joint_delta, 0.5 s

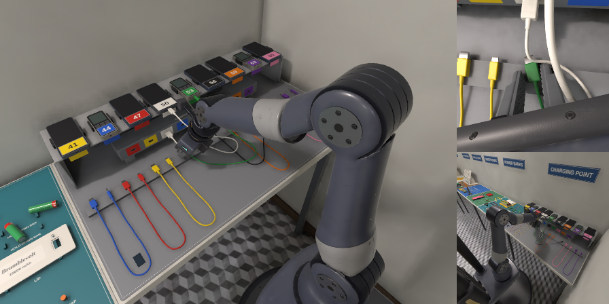R joints -2 20 94 14 36 -26, 562 54 24, 49 17 -85, 33 -94 0, 22. Torso joints 324. Base. Camera 59 309 597, 52 -44 -73, -66 -75 -2

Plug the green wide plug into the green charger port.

R493489491488518518478 B500500500
